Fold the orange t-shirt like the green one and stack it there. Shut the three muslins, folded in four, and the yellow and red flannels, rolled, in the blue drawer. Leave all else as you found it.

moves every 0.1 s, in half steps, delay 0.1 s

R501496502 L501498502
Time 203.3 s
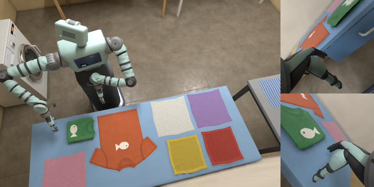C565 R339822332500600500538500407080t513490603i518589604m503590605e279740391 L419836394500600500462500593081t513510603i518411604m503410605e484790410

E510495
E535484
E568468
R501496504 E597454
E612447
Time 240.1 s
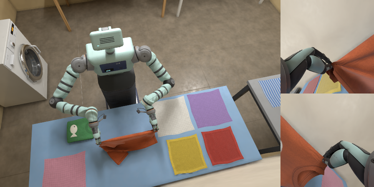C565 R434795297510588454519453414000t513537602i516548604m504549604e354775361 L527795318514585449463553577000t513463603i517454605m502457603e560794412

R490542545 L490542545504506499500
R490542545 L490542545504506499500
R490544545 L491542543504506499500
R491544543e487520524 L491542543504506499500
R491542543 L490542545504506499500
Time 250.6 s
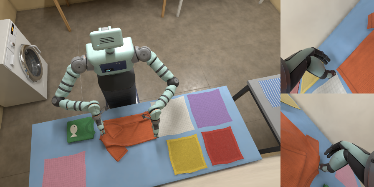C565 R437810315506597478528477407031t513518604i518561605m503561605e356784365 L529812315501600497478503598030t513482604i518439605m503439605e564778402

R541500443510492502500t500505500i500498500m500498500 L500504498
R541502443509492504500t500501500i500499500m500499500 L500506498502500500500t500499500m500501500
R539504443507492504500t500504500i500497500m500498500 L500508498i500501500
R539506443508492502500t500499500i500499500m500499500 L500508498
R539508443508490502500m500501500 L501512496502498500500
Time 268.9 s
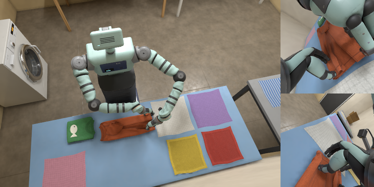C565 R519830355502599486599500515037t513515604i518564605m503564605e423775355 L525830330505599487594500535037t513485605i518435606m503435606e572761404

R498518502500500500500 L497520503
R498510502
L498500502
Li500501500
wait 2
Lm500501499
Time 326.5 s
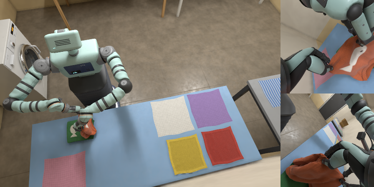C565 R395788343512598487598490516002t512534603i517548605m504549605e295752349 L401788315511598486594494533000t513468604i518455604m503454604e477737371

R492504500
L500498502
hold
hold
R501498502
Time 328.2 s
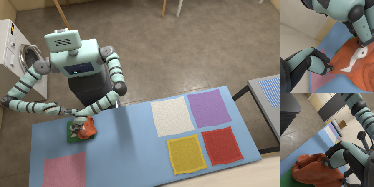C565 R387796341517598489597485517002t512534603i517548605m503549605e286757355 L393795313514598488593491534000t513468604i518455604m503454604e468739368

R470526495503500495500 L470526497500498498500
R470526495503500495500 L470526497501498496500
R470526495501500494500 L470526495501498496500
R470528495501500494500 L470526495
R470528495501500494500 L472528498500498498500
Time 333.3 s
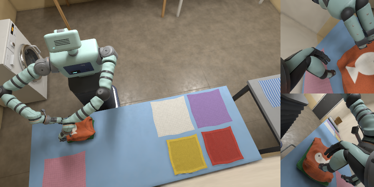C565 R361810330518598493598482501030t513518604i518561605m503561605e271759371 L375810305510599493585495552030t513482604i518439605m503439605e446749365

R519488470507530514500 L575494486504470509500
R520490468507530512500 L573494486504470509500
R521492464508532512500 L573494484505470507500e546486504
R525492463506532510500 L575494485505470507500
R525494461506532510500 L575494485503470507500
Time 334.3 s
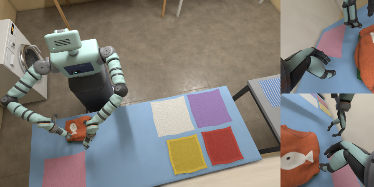C565 R373809307500600500582501443030t513518604i518561605m503561605e289758354 L416810294500600500542500591030t513482604i518439605m503439605e473743369

R531504448500534500500 L573504486500470500500
R531508448498534500500 L571506486500468500500
R531510446498534500500 L571510486500468498500
R530514443498534500500 L567512487500470498500
R530516443498534500500 L565512486498470500500
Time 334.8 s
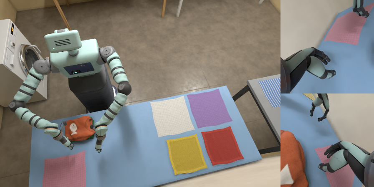C565 R381812291500600501560501420030t513518604i518561605m503561605e303762346 L436813290500600501514499599030t513482604i518439605m503439605e478742371

R530518443498534500500e569512477 L563514486498470500500
R532518442498534501500 L561516485500470500500
R532520442498532502500 L558518487500472500500
R530522441498532500500 L556518488500472498500
R525518452498528500500 L545512492500476498500
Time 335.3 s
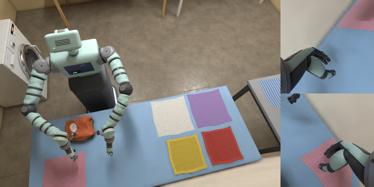C565 R389818274500600501532501405030t513518604i518561605m503561605e323765341 L452818285500600501486499599030t513482604i518439605m503439605e479746371

R517512469498520500500 L532508495498484500500
R507504485 L516502500498492500500
hold
hold
hold
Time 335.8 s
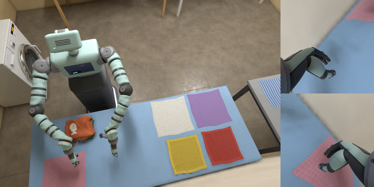C565 R392820269500600500523500403030t513518604i518561605m503561605e330766341 L457820284500600500478500598030t513482604i518439605m503439605e479747371

hold
hold
L498498501
hold
L497496503
hold
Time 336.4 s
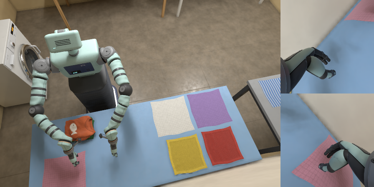C565 R392820269500600500523500403030t513518604i518561605m503561605e330766341 L456820284500600500478500598030t513482604i518439605m503439605e478748371

hold
B500499500
B502493500
B505483500
B509471500
B513460499
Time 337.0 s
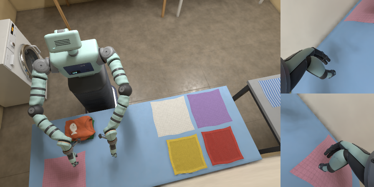C565 R388819267499600500523500403030t513518604i518561605m503561605e324766337 L453820282499600500478500598030t513482604i518439605m503439605e471748367

B515451499
B517446499
B518442499
B518441499
B518442500
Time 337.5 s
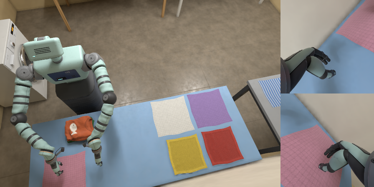C565 R361820251500600500523500403030t513518604i518561605m503561605e296766322 L425820266500600500478500598030t513482604i518439605m503439605e444748351

B517447500
B514454499
B511464499
B508475499
B504486500
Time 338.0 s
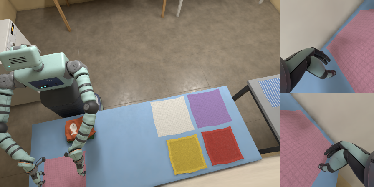C565 R336820238500600500523500403030t513518604i518561605m503561605e275766310 L401820252500600500478500598030t513482604i518439605m503439605e424747339

hold
hold
hold
hold
hold
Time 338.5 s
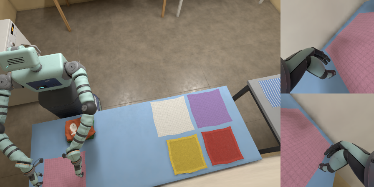C565 R336820238500600500523500403030t513518604i518561605m503561605e274766309 L401820252499600500478500598030t513482604i518439605m503439605e422748339

hold
hold
hold
R500504500 L500504500
R497514493 L499516494
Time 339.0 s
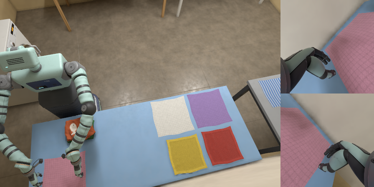C565 R335820237500600500523500403030t513518604i518561605m503561605e275766309 L400820251500600500478500598030t513482604i518439605m503439605e422748338

R494526488 L499528487
R492536488500502500500 L499536485
R496540491 L500540490
R498538498 L500540498
R498532502 L500532502
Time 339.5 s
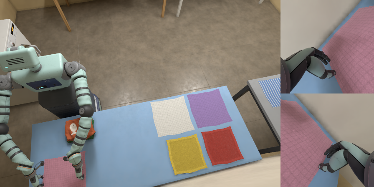C565 R335830234500600500522500402030t513518604i518561605m503561605e280771311 L400830247500600500478499598030t513482604i518439605m503439605e415758337

R499522504 L499520504
R499508504 L499510506
R499500504
hold
hold
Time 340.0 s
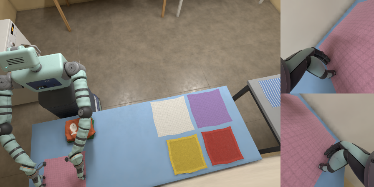C565 R334834234500600500522500402030t513518604i518561605m503561605e282772311 L400834247500600500478500598030t513482604i518439605m503439605e413761337

hold
hold
R499496504 Lm501500500
R499494504
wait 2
R499496504
hold
R497498503 L501498504
R499502504 L501500504m499500501
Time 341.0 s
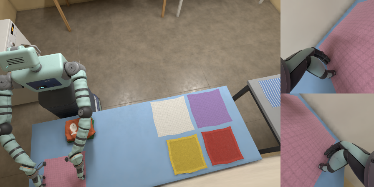C565 R334834234500600500522500402030t513518604i518561605m503561605e281772311 L400834247500600500478500598030t513482604i518439605m504440605e413761337

R499504504 Lt500501500
R499506504 L501502504m499499501
hold
L499504504
hold
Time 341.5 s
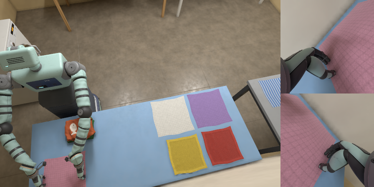C565 R334834234500600500522500402030t513518604i518561605m503561605e282773312 L400834247500600499479500598030t513482604i518440605m503440605e412762337

hold
Rt500501500 Lt500499500i500501500m500501500
Rt501513497i500492498m500496499 Lt501487498i500508499m500504499
R500504502t502525493i499484496m500492498 Lt502475492i499516495m501509497
Rt503532487i499479493m500489496 Lt503468488i499521493m501511496
Ri499483494m500490497 Lt503475489i499518493m500511497
R499500506t502514493i500489496m500493499 L499500506t502487494i500510496m500506499
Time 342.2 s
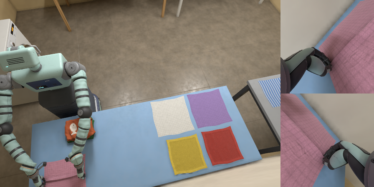C565 R334835233500600500522500402000t514538599i517549602m503551602e282773312 L400835247500600500478500598000t514463600i517452602m504451602e412762337

R499500506t501510497i500491498m500497501 Lt501491497i500508498m500502501
R499502504t501505499i500493499m500500502 Lt501496499i501506499
R499504504t500501501i500495500 Lt500500501i501504500m500499502
Rt500499501i500497499m500501501 Lt499502502i501503501
Rt500498502i500498500 Lt499503501i500502500m500499501
Rt500495502i500501500m500502501 L499504504t499506502i500499501m500497501
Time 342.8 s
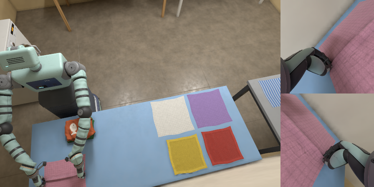C565 R334835234500600500522500402000t513537601i518548603m503549603e282773312 L400835247500600500478500598000t514464601i518452604m504452604e412762337

Rt500494503i500504502 Lt499508503i500497501m500498501
Rt500501500i500500501m500500501 Li500496502
Rt501507498i500496499m500498500 Lt500498500i500500501m500500501
R500506502t501508497 Lt501492498i500504499m500502500
Rt502515493i499490496m500495498 Lt502482493i499510496m500506498
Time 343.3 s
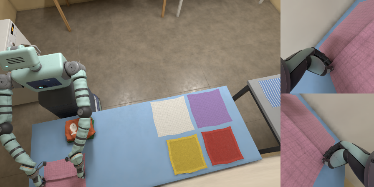C565 R334835234500600500522500402000t514536602i518547604m503548604e282773312 L400835247500600499478500598002t513467603i517453604m504451604e412762337

Rt503522488i499486493m500493497 L499504504t503475487i499516492m500509496
Rt503523487i499485493 Lt503475486i499517492m500508496
R497504503t503524487i500484493m501494498 Lm500506497
Rm501495498 Lm500506498
Ri503483493m501495498 Lt503476486i498518491
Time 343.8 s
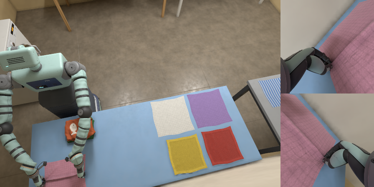C565 R335835234500600500522500402000t512537602i514548604m504545603e282773312 L400835247500600500478500598000t514463602i518454604m503457603e412762337

Rt505524486m500494497 L499504504t503475486
Ri503482492 Lm501506497
Rt505525486 Li499519491
hold
hold
R497492503m501493497 L501492506
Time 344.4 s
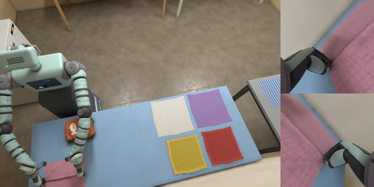C565 R334835234500600500522500402000t512537602i515548604m503545603e282773312 L400835247500600499479500598000t513463602i517454604m504458603e412762337

R497476503 L501476506500498498500
R499454506496500499500 L500454508497498497500t504474485
R497438512494500499500i502481491 L497436514494500499500
R496432518494500499500 L496432520494500499500i499520490m500506497
R496434518494500499500 L496434520496500499500
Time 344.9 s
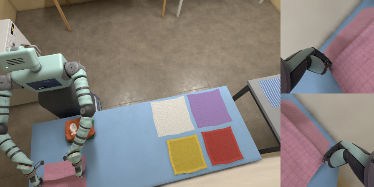C565 R334823235501600496522496402000t512538602i516548604m504545603e274769310 L400823249501600496478504597000t513463602i517453605m503458603e421751338

R496438516494500499500 L496438518494500499500i499520490
R498440516494500499500 L496440518494500499500m501506497e521454509
R498440520492500498500 L495440521492500498500
R495440523490500498500e472474498 L494438525490500498500m501506497
R494440527490500498500 L493438529490500498500
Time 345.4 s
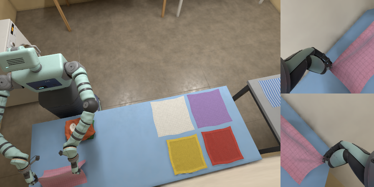C565 R333807239502599489522489403000t513538602i516548604m504545603e265763309 L399807254503599489478512597000t513462602i518454604m503458603e428738342

R493440529490500498500 L493442531490500498500
R493444531490500498500 L493446533490500498500
R493448533490500498500 L492448535490500498500
R492452537490500498500 L491452539490500498500
R491454541492500498500 L490454543492500498500
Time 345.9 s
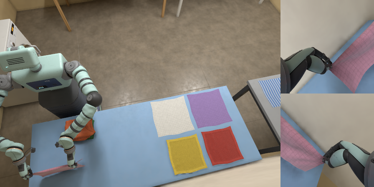C565 R331792248504598479521478405000t513538602i516548604m504545603e256758311 L397792262505598478478522595000t513462602i518454604m503458603e436729348

R494464538494500499500 L492464537494500499500
R496476528494500499500 L494474527496500499500
R497486514 L498486516498500500500
hold
hold
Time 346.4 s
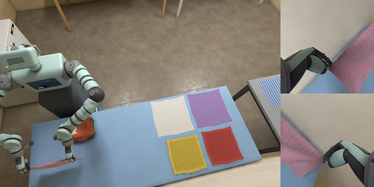C565 R330787253505597475521474406000t513538602i516548604m504545603e252756312 L396786268506597475478526594000t513462602i518454604m503458603e439725352

hold
hold
hold
hold
hold
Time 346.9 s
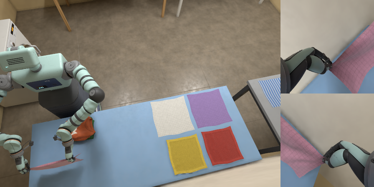C565 R330787253505597475521474406000t513538602i516548604m504545603e252756312 L396786268506597475479526594000t513462602i518454604m503458603e439725351

hold
hold
hold
hold
hold
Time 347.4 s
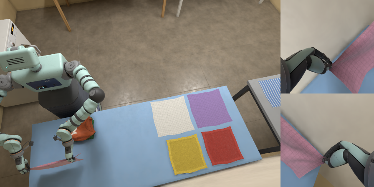C565 R330787253505597475521474406000t513538602i516548604m504545603e252756312 L396787268506597475479526594000t513462602i518454604m503458603e439725351

hold
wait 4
B500501500
B500505500
B499511500
L503498503 B499518500
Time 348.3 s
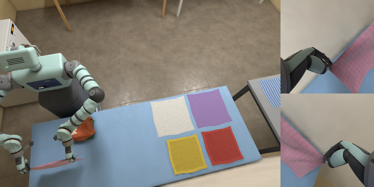C565 R331787253506597475521474406000t513538602i516548604m504545603e254756312 L396786268506597475479526594000t513462602i518454604m503458603e441725352

B499526500
B498532500
B497538500
B497543500
B497549500
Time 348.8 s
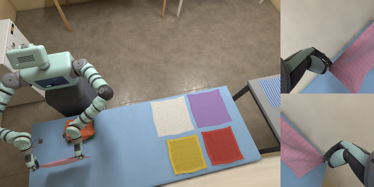C565 R348787258506597475521474406000t513538602i516548604m504545603e272756318 L413787273506597475479525594000t513462602i518454604m503458603e459725357

B497554500
B497558500
B497561500
B496564500
B496568499
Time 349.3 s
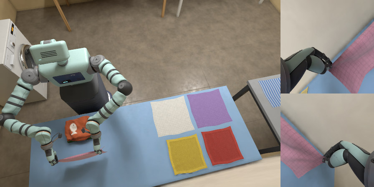C565 R378787267505597475521474406000t513538602i516548604m504545603e303756327 L443787282506597475479525594000t513462602i518454604m503458603e490725366

B496570499
B496571500
B496571500
B496571500
B495571500
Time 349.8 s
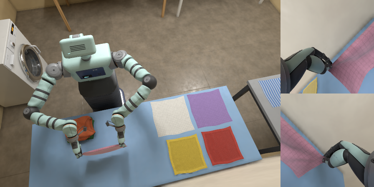C565 R415787278505597475521474406000t513538602i516548604m504545603e341756337 L481787293506597475479526594000t513462602i518454604m503458603e528725377

B495569500
B496566500
B497564500
B497561500
B497557500
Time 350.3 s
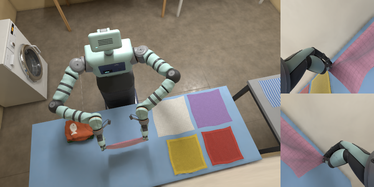C565 R451786288505597475521474406000t513538602i516548604m504545603e376756348 L517787303506597475479526594000t513462602i518454604m503458603e563725387

B497553500
B497548500
B497543500
B498537500
B498531500
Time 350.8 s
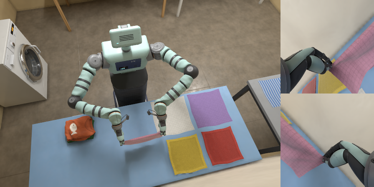C565 R478786296505597475521474406000t513538602i516548604m504544603e401756355 L543787311506597475479526594000t513462602i518454604m503458603e587725394

B498524500
B499517500
B500511500
hold
hold
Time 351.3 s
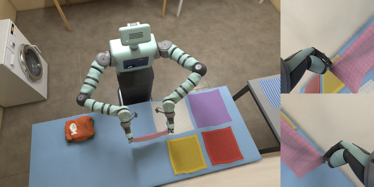C565 R487787298505597475521474406000t513538602i516548604m504544603e409756357 L553787313506597475479526594000t513462602i518454604m503458603e595725396

hold
hold
R501496504
hold
hold
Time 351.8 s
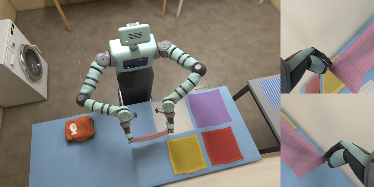C565 R487787298505597475521474406000t513538602i516548604m504544603e409756357 L552787313506597475479526594000t513462602i518454604m503458603e595725396

hold
hold
hold
hold
R494496507 L494496507
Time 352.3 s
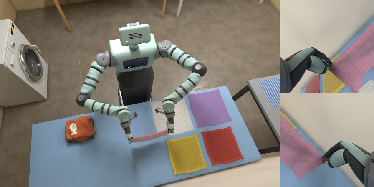C565 R487787298505597475521474406000t513538602i516548604m504544603e409756357 L552787313506597475479526594000t513462602i518454604m503458603e595725396

R487496511 L487496511
R480496516502500500500 L480496516502500500500
R475496521504500501500 L475496521504500501500
R467498528504500501500 L467498528504500501500
R462498533504500501500 L464498531504500501500
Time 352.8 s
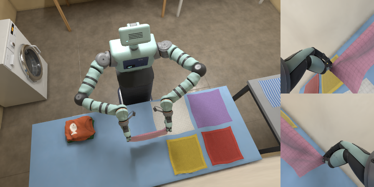C565 R482787302505597476521476405000t513538602i516548604m504544603e403755359 L547787317505597477479524595000t513462602i518454604m503458603e594724395

R462496533506500501500 L464498535504500501500
R464496535506500501500 L464498535506500501500
R464498535506500501500 L464496535506500501500
R465498535506500501500 L465496535506500501500
R467498538506500501500 L467498538506500501500
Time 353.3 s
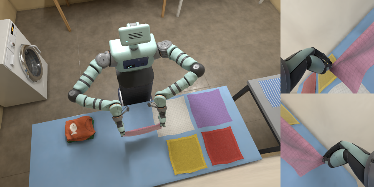C565 R472787311504598481521480404000t513538602i516548604m504545603e392752365 L537787326504598481479519596000t513462602i518454604m503458603e590722393

R467498538506500501500 L467498538506500501500e479484493
R469496538506500501500 L469498540506500501500
R469496540506500501500 L469498540506500501500
R470500541506500501500 L470498541506500501500
R472502541506500501500 L472500541506500501500
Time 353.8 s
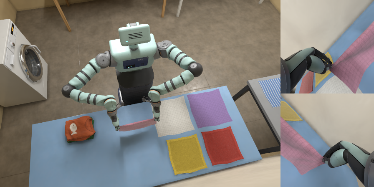C565 R462787322504599486522485403000t513538602i516548604m504545603e383748372 L528787336503599486478514597000t513462602i518454604m503458603e585718392

R474504541506500501500 L474504543506500501500i498520490
R476506542505500503500 L476508542506500501500
R476508542507500504500 L476510542506500501500
R478510542508500502500 L478510542506500501500
R482508537506500501500 L482510537506500501500
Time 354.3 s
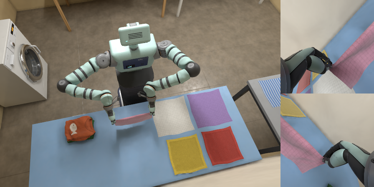C565 R455790333502600492522491403000t513538602i516548604m504545603e376744379 L521789347502600491478509597000t513462602i518454605m503458603e580716390

R485508531504500501500 L487510532504500501500
R491506523504500501500 L490508525504500501500t504475486m501506497
R494502517 L494504517
R498500510 L498500510
Lm501507497
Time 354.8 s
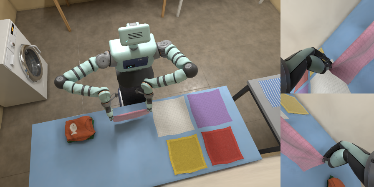C565 R452792339501600495522494403000t513538602i516548604m504545603e373743383 L517792354502600495478506597000t512461602i518455605m503458603e578716389

hold
Lt504475485i498520489
Li498521489
hold
R503496503 Lm502507496
